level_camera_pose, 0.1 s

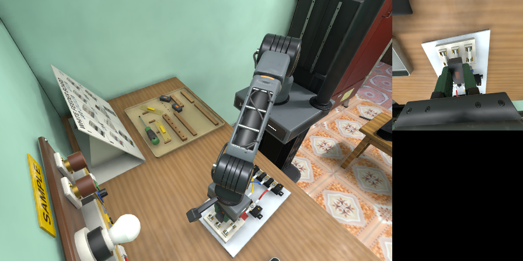R 81 584 257, 0 100 1, -66 0 75, 23. Base. Camera 1484, 0 72 70, 100 0 0
R520646314500600501434500575023 B500500500

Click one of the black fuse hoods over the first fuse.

R523648308500600500433500575000
